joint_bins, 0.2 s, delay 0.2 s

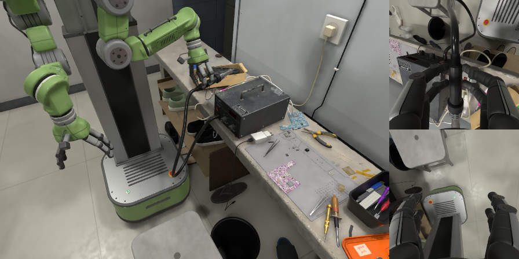R joints -2 -47 55 101 129 137 -128, 325 -183 133, 3 2 -100, -19 -98 -3, 126, tips 18 -74 147, 18 74 147, -18 74 147, -18 -74 147. L joints 99 -64 38 130 68 -127 -39, 155 325 157, 37 7 -93, -91 -16 -37, 22, tips 18 21 145, 18 -17 146, -18 -16 146, -18 24 146. Torso joints 627. Camera 916 -62 673, -68 30 -67, 43 90 -4

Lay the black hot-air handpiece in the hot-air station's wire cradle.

128 128 128 128 128 128 128 255 128 128 128 128 128 128 128 128 128 128 128 128 125 131 112 132 111 153 111 15 128 128 128 128 128 128 128 128 128 128 128 128 128
